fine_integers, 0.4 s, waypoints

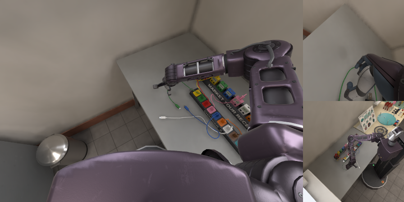R 469 -89 862, -24 -17 -96, 95 16 -26, 27, tips 13 12 91, 13 66 91, 5 37 62, -8 33 55, -18 33 50. Base. Head 0 63. Camera 114 -3 1433, 45 0 -89, 0 -100 0
46947,-8943,86191,-19456,-23306,4323,2663,1298,1215,9095,1313,6616,9132,539,3659,6206,-823,3346,5541,-1760,3307,4977,0,0,0,-6,10989

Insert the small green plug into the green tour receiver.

42099,-12995,85958,-26548,-16177,1070,1708,1336,1701,8988,1377,5751,9129,540,3660,6216,-838,3351,5459,-1737,3308,4992,9,0,2,15,10978
